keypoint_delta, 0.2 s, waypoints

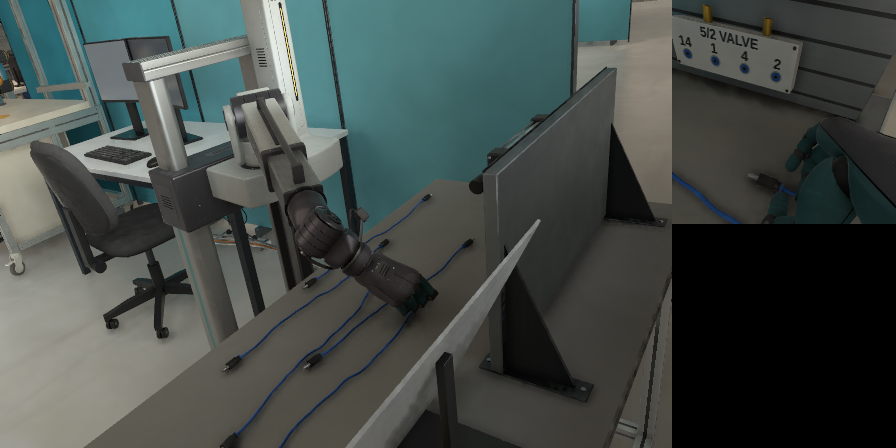R 63 574 865, 30 88 36, 78 0 -63, 10, tips 17 27 104, 18 68 105, 6 36 87, -9 32 78, -19 33 70. Base. Camera 592, -6 42 91, 99 15 0

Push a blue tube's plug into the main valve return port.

R512516508t501500500i500500500m500500500r500500500l500500500 B500500500
